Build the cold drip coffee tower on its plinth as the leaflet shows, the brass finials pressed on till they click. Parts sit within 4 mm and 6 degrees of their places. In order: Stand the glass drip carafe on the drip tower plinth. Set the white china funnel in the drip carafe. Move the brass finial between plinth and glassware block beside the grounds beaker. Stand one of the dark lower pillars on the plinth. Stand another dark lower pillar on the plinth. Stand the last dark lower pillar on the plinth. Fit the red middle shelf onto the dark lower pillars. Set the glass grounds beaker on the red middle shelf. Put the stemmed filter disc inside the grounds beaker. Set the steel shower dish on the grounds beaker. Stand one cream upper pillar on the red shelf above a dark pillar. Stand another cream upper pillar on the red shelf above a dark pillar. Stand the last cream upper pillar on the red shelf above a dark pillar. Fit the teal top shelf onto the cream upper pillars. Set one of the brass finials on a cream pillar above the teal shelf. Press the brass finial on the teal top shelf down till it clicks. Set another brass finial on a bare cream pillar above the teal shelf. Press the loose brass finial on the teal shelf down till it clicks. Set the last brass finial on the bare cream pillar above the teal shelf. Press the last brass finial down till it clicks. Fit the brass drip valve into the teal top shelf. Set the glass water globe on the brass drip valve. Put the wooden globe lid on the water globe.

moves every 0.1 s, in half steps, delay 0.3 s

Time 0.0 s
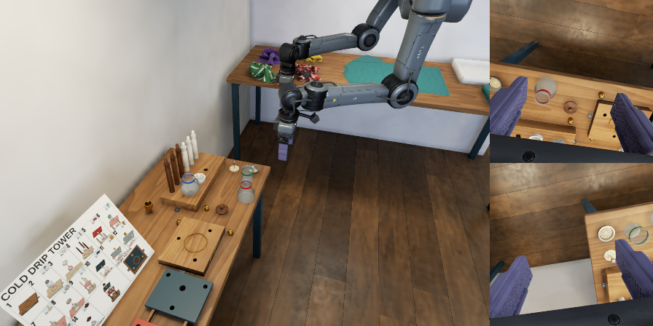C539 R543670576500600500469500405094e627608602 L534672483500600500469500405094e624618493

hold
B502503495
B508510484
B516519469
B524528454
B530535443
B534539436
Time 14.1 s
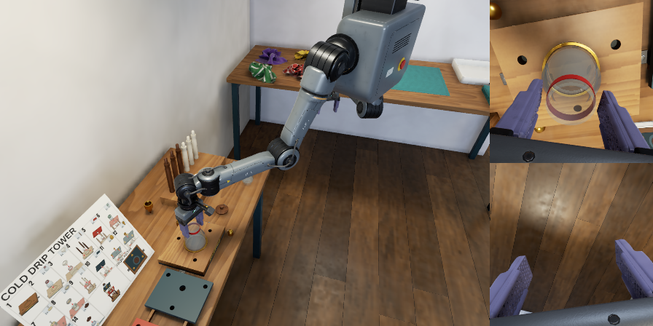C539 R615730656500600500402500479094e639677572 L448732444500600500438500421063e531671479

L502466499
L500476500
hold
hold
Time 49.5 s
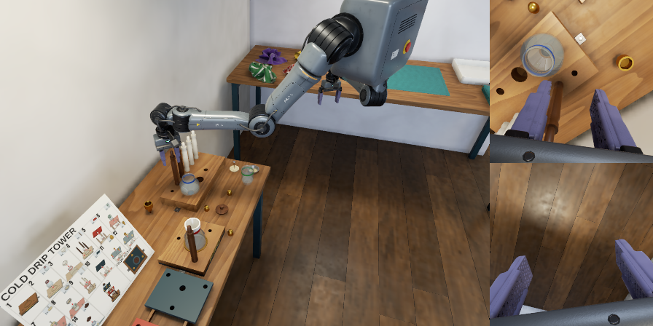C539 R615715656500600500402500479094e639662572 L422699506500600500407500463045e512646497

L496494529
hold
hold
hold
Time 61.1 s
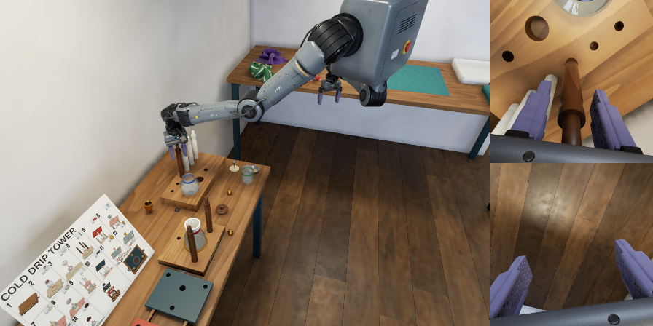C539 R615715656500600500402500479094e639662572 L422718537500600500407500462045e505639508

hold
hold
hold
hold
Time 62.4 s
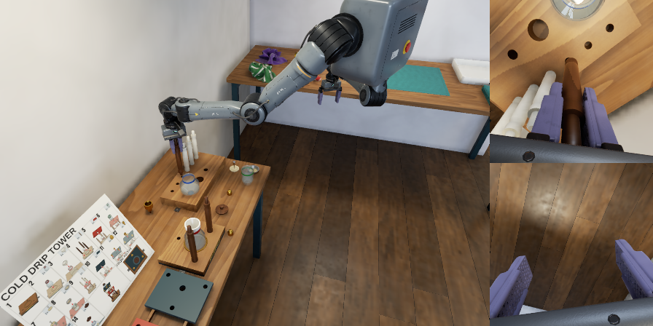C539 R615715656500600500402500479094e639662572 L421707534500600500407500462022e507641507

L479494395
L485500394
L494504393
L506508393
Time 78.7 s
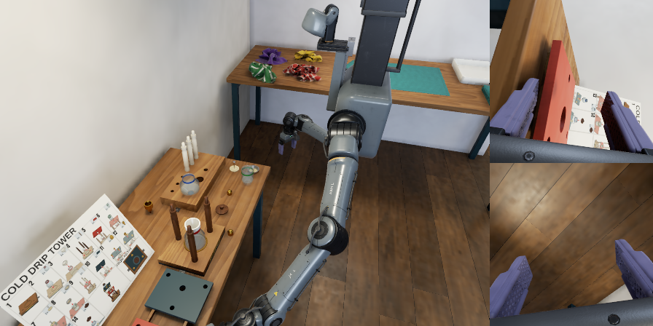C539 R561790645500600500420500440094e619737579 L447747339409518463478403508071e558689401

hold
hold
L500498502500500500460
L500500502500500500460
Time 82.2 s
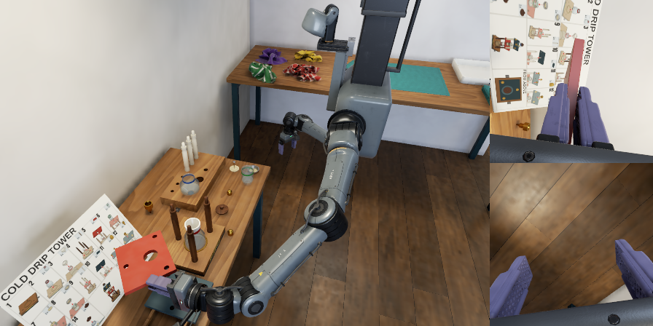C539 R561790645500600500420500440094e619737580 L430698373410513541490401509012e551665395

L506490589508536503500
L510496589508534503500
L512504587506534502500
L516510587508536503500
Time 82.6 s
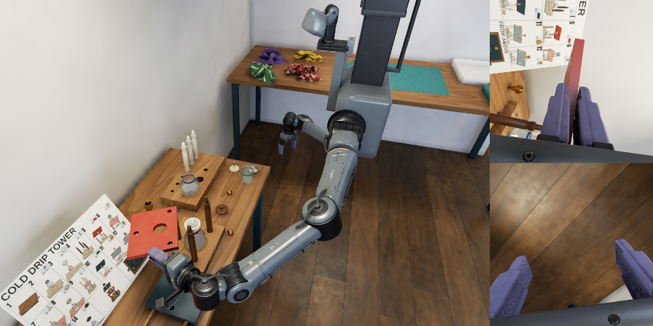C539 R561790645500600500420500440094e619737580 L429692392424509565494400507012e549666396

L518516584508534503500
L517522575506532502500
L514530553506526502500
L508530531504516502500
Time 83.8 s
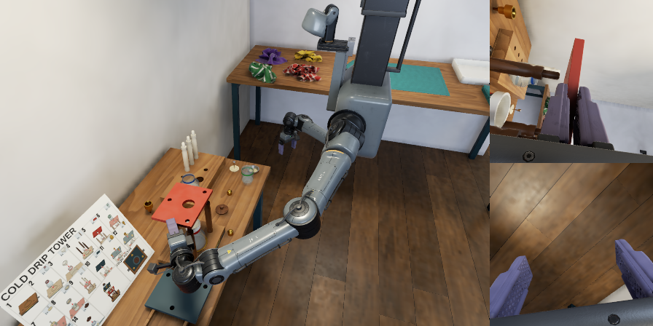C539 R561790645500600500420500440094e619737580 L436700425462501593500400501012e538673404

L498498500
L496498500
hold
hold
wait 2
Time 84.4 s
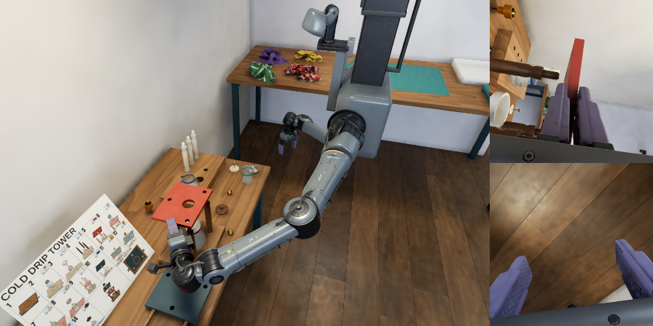C539 R561790645500600500420500440094e619737579 L435700425462501593500400501012e537673404

L502500498504500500500
L504504498
L502508498504502500500
L500508500
L498508502
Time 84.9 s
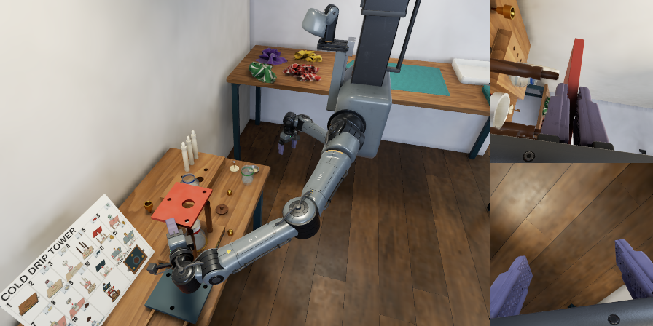C539 R561790645500600500420500440094e619737580 L436700424462500593500400500012e537673404

L500508500
L500510500
L500510500
L500510500
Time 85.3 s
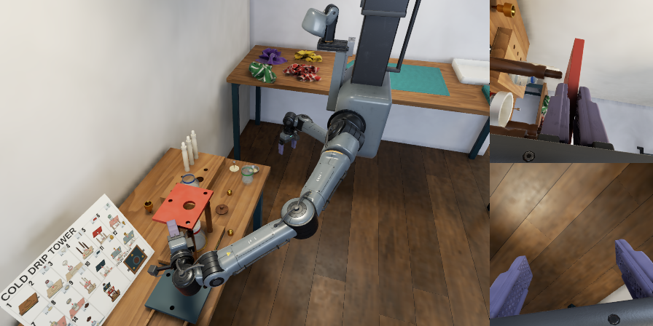C539 R561790645500600500420500440094e619737580 L436702424463499593500400499012e536675405

L500510498
L498508500
L498508500
L500510500
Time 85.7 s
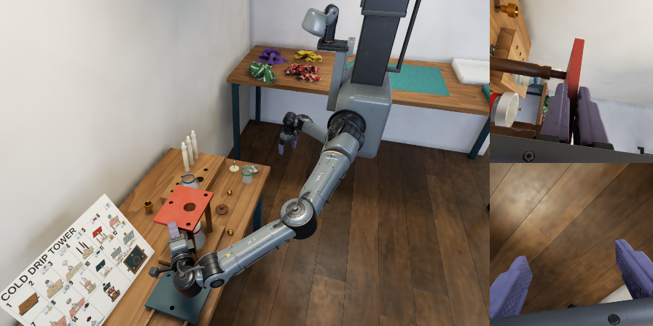C539 R561790645500600500420500440094e619737580 L436704424463499593500400499012e536676406

L500510500
L500510500
L500508500
L498508500
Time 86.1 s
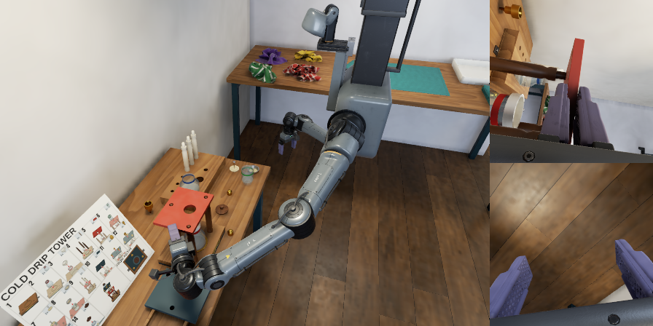C539 R561790645500600500420500440094e619737580 L436707424463499593500400499012e535678407

L498510500
L500508500
L500508500
hold
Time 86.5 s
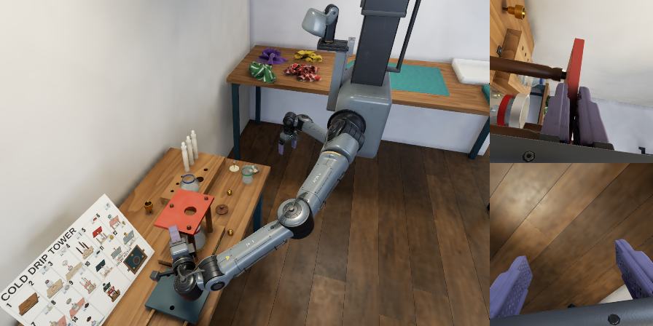C539 R561790645500600500420500440094e619737580 L436709424463499593500400499012e534679408

L500502500
hold
hold
L500500500
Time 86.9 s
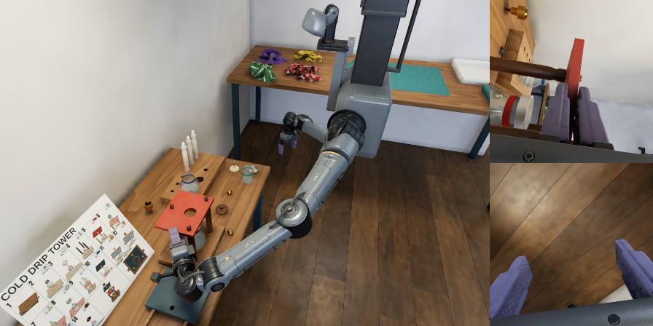C539 R561790645500600500420500440094e619737580 L436710424463499593500400499012e533680409

hold
hold
hold
L500500500500500500518
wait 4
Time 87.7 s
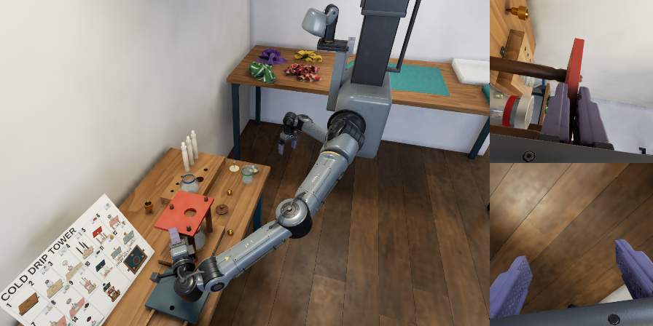C539 R561790645500600500420500440094e619737580 L436711424463499593499400499012e533680409

hold
L502500496
L507502486
L512502473
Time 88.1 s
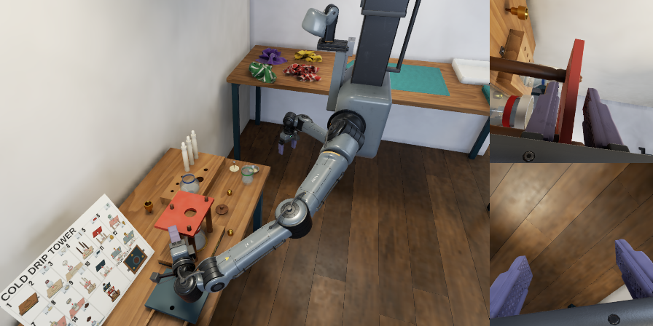C539 R561790645500600500420500440094e619737580 L436711424463499593500400499030e533680410

L515502463
L515500461
L512500467
L510500477
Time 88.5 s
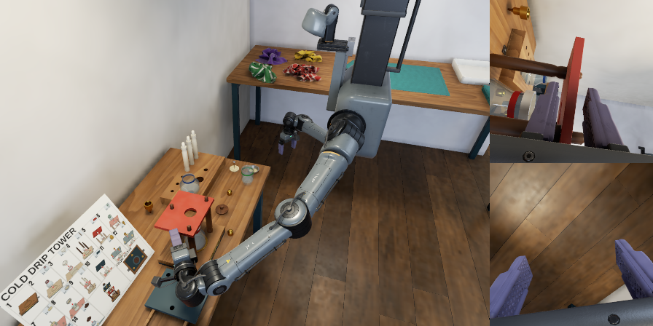C539 R561790645500600500420500440094e619737580 L437711421463499593500400499030e533680410

L505498488
hold
hold
hold
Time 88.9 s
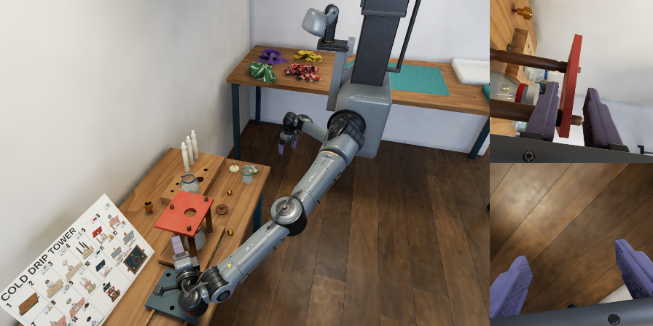C539 R561790645500600500420500440094e619737579 L440711413463499593500400499030e530681413

hold
L500502500
hold
hold
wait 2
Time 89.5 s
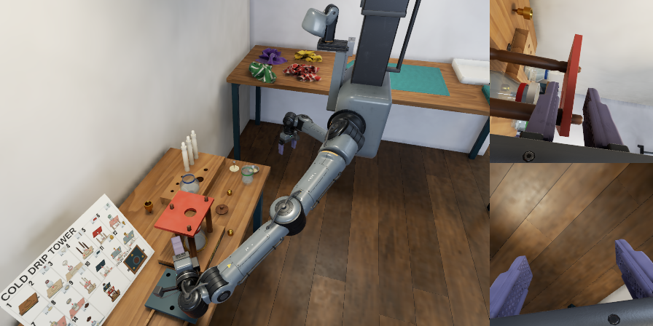C539 R561790645500600500420500440094e619737580 L440711413463499593500400499030e529681413

R500494500e500494500 L500494500e507492492
R500486500e500486500 L500486500e507484492
R500478498e500476500 L500478500e502476498
R500472500e502468502 L500470500e500470500
R500464502e500462502 L500462500e502464498
R500456500e498460498 L500456500e507458492
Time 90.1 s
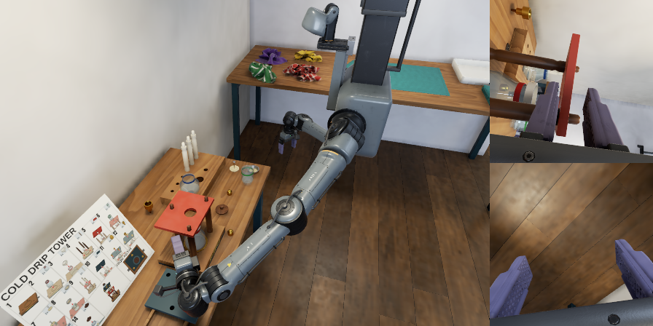C539 R561788645500600500420500440094e618735579 L441709413463499593500400499030e530679412

R500452498e494460496 L500454500e511456489
R500456498e496462498 L500456498e509458493
R500460500e500462500 L500460500e502462498
R500462502e500462502 L500462502e502462500
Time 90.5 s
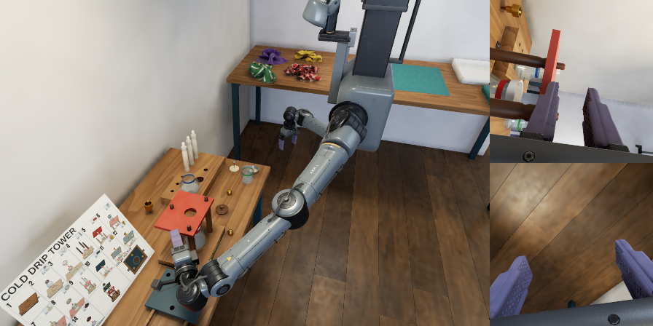C539 R561780645500600500420500440094e618728579 L440701414463499593500400499030e530671412

R500464502e500462502 L500466502e500464502
R500466500e502462502 L500466500e498464502
R500464500e502462500 L500462500e500462500
R502462500e500462500 L500462500e502462500
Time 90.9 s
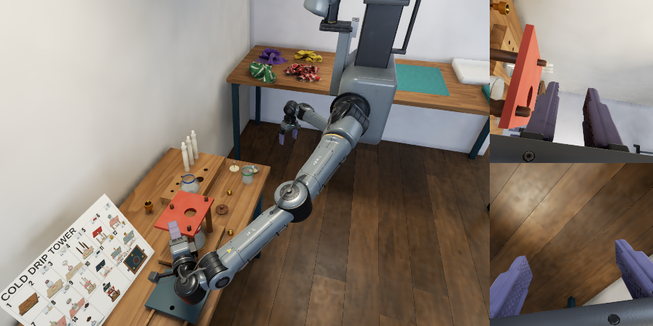C539 R561771645500600500420500440094e618719579 L440692414463499593500400499030e531662411

R500462500e500462500 L500464498e500464500
R500464500e500462500 L500464500e500464500
R500464500e500462502 L500464500e500462500
R500464500e500462500 L500464500e500464500
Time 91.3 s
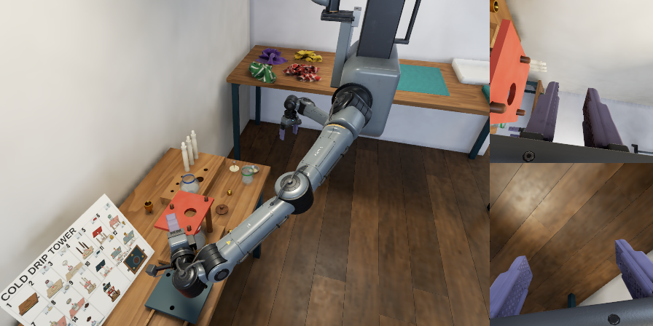C539 R561762645500600500420500440094e618711579 L440683413463499593500400499030e531654411

R500462500e500462500 L500462500e502464500
R500462500e500460500 L500462500e502462500
R500464500e502460502 L500464500e500462500
R500460500e500460500 L500460500e502460498
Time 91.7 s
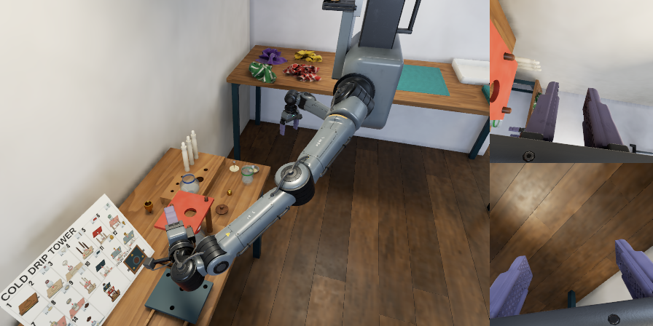C539 R561754645500600500420500440094e618702579 L441675413463499593500400499030e531645411

R500460500e500460500 L500460500e500460500
R500460500e498460500 L500460500e502460500
R500462500e500460500 L500462500e500462500
R500462500e500462500 L500462500e500462500
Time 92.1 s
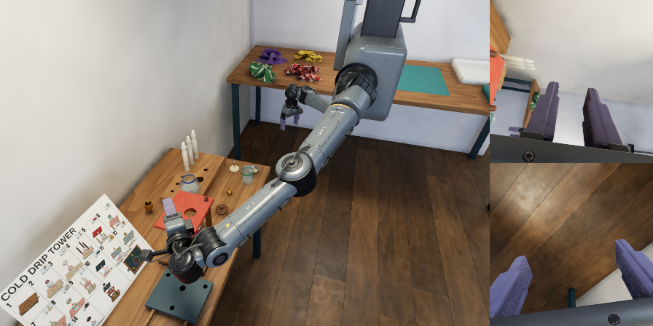C539 R561747645500600500420500440094e618694579 L441668413463499593500400499030e531637411

R500464500e502462502 L500464500e500464502
R500464500e502462502 L500464500e500462502
R500460500e500460500 L500460500e502460498
R500460500e500460500 L500460500e500462500
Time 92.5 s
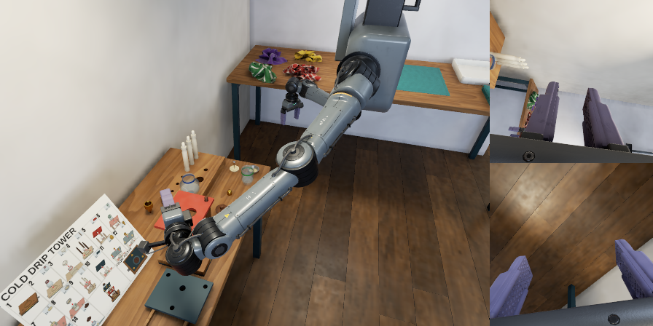C539 R561737645500600500420500440094e618685579 L441658413463499593500400499030e531628411

R500460500e500460500 L500460500e500460500
R500460500e500460500 L500460500e500460500
R500460500e500460500 L500460500e500460500
R500464500e500460500 L500464500e500462502
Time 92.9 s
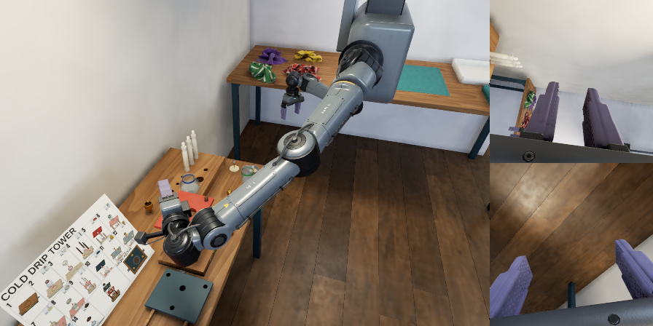C539 R561729645500600500420500440094e618676579 L441650413463499593500400499030e531619411

R500468500e504460502 L500468500e496464506
R500474500e508462507 L500474500e489470511
R500482500e504474504 L500482500e493480510
R500490500e500488500 L500492500e500490502
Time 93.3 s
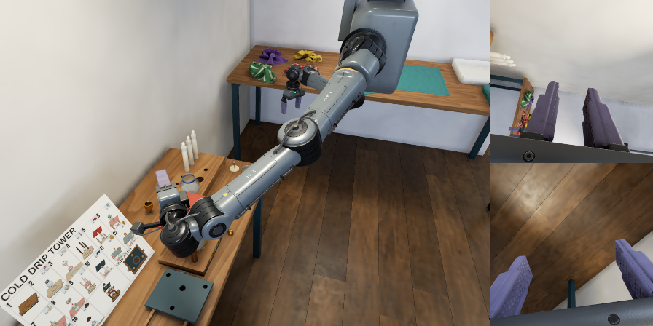C539 R561719645500600500420500440094e618668579 L441640413463499593500400499030e531611411

Le502496500
hold
hold
hold
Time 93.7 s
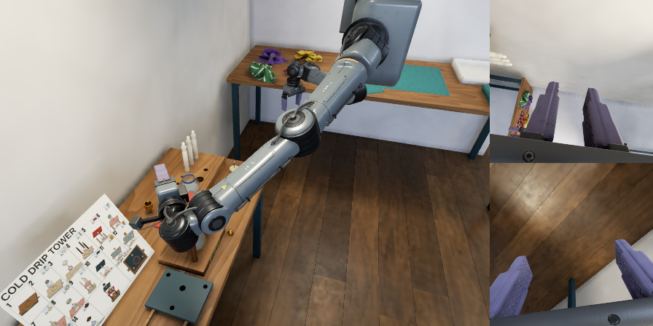C539 R561715645500600500420500440094e619662580 L441637413463499593500400499030e530606413

hold
B500498496
B501493484
B502486467
L498500506500500500500 B503480452
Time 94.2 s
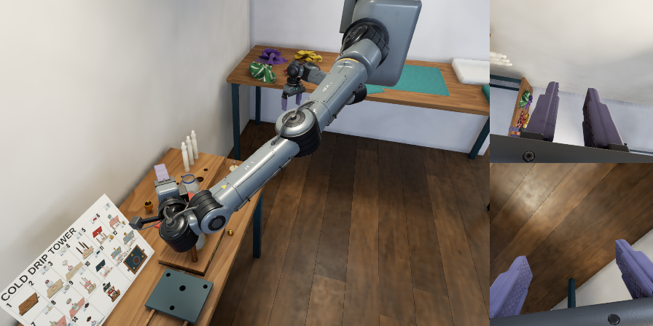C539 R561715645500600500420500440094e619662579 L441636413463499593500400499030e530606412

B503475441
B504473435
L502502500 B504473436
B503475442
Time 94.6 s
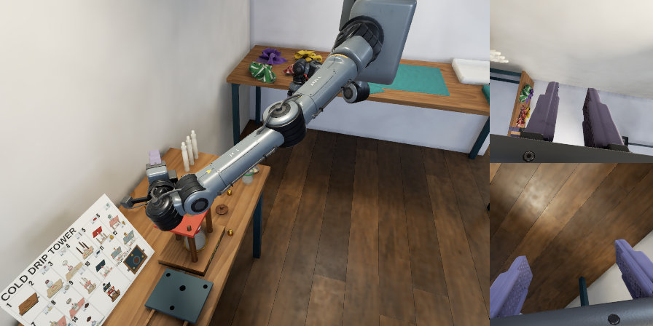C539 R573715654500600500415500448094e624662584 L432636435472499596500400499030e520606426

B502479451
B502485465
B501493483
hold
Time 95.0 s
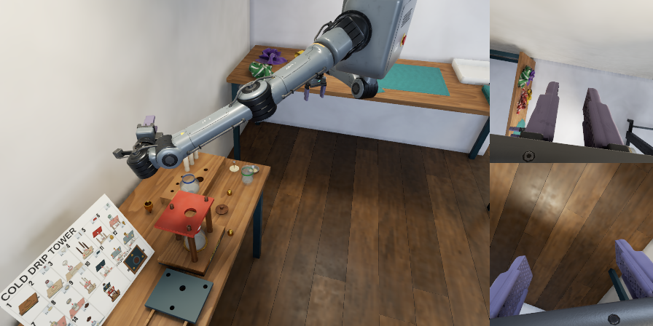C539 R600715671500600500406500465094e637662592 L419636483491499600499400499030e505606457

hold
hold
hold
hold
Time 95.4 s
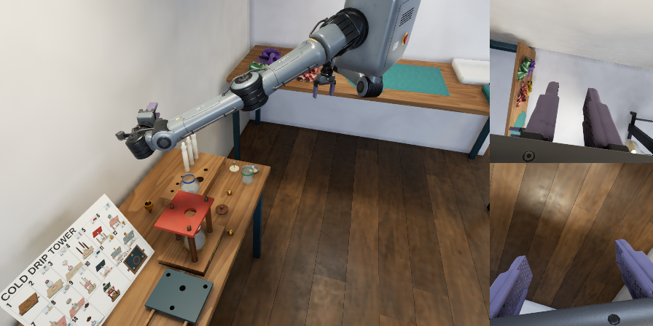C539 R611715675500600500404499471094e642662594 L418636500497499600499400499030e501606468

hold
hold
L502502501500500500540
L517510501495502504540
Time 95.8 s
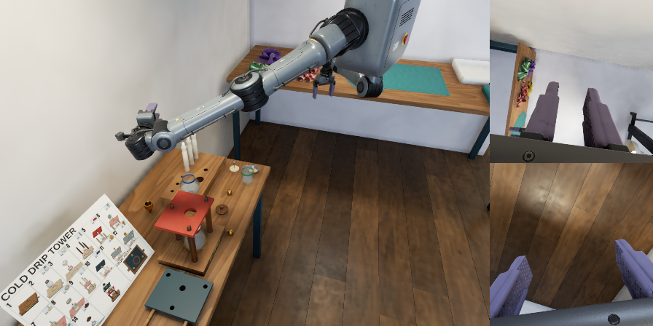C539 R611715675500600500404500471094e642662594 L418636499497499600499400499030e501606468

L535520500488506508540
L556532505483508513540
L570540513478510517539
L577544513476512517500
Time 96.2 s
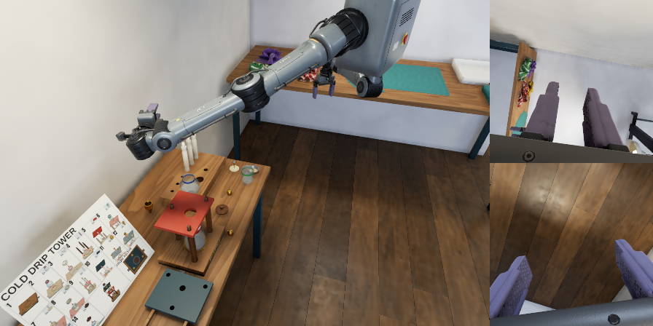C539 R610715675500600500404500471094e642662594 L419637500498501600500400501030e503605464

L574544512476512517500
L573548516476512517500
L576552518474512518500
L574558518474514518500
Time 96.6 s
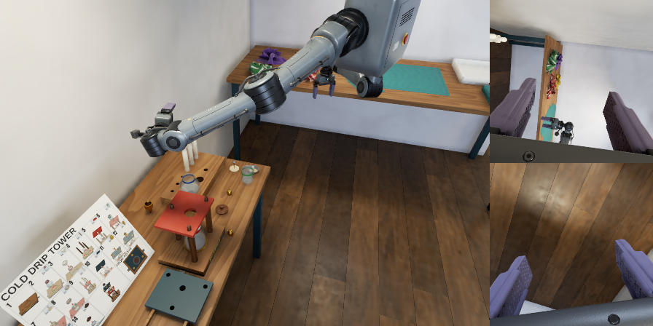C539 R611715675500600500404500471094e642662594 L431644502503514599511402514077e512597449

L570562519474514518500
L565566523472512518500
L562568526472512518500e491460507
L556570528474514518500
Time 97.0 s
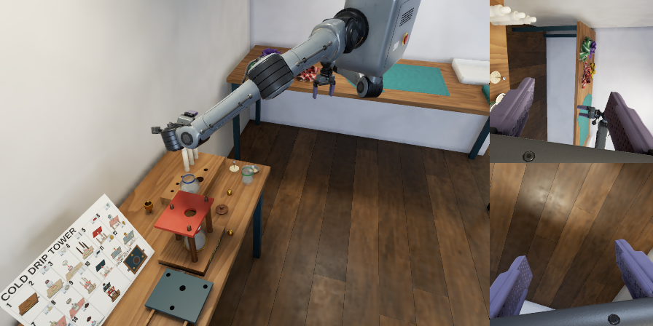C539 R611715675500600500404500471094e642662594 L450657506510536593528410533080e514582444

L552570529474514518500
L552572529472512518500
L548572530473512520500
L544574531472512518500
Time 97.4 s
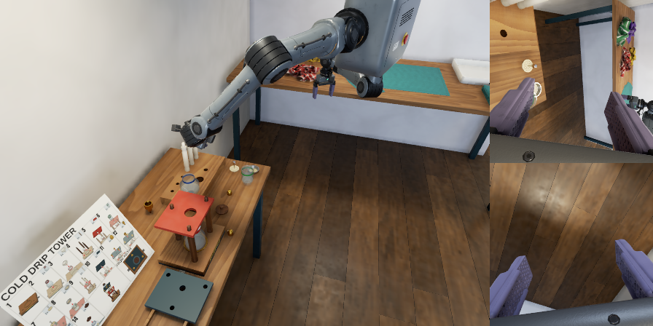C539 R611715675500600500404500471094e642662594 L462670511511554584542421545080e512573446

L542574530472512518500
L541574528473512520500
L543576525472514518500
L543574527474514518500
